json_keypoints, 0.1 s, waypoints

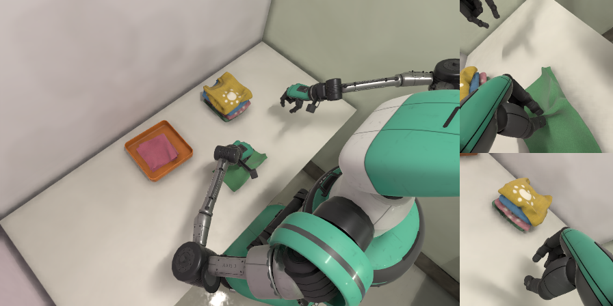R 395 -301 135, 5 0 -100, 100 8 5, 13, tips 15 27 125, 15 67 125, 6 43 74, -10 40 66, -21 39 60. L 372 -21 48, 0 1 -100, -7 100 1, 0, tips 15 -38 125, 16 -53 126, 7 -45 63, -10 -43 56, -22 -42 51. Base. Camera 158 403 992, 26 -39 -88, -72 -69 10
{"right": {"points": [388.1, -300.7, 254.6, 377.9, -302.4, 133.9, 411.2, -299.6, 135.7], "thumb": [14.9, 26.7, 124.5], "index": [15.2, 67.3, 125.5], "middle": [6.1, 43.1, 74.0], "ring": [-9.7, 40.3, 66.2], "little": [-21.1, 39.0, 59.8]}, "left": {"points": [373.0, -22.2, 168.5, 371.8, -10.6, 48.6, 373.1, -30.6, 48.3], "thumb": [14.7, -38.2, 124.7], "index": [16.3, -52.9, 126.0], "middle": [6.6, -44.8, 62.9], "ring": [-10.2, -43.4, 55.8], "little": [-21.8, -41.7, 51.1]}, "base": [0.0, 0.0, 0.000]}

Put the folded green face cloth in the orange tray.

{"right": {"points": [388.4, -300.2, 253.8, 377.6, -301.9, 133.1, 411.9, -299.1, 134.9], "thumb": [14.9, 26.3, 124.5], "index": [15.1, 66.8, 125.4], "middle": [6.2, 43.3, 73.5], "ring": [-9.7, 40.4, 66.3], "little": [-21.4, 39.3, 59.1]}, "left": {"points": [375.0, -20.1, 202.9, 373.6, -8.8, 83.0, 375.1, -28.8, 82.8], "thumb": [19.1, -70.9, 109.0], "index": [23.6, -19.4, 107.9], "middle": [6.7, -44.6, 63.0], "ring": [-10.3, -43.0, 55.8], "little": [-21.4, -41.7, 51.0]}}
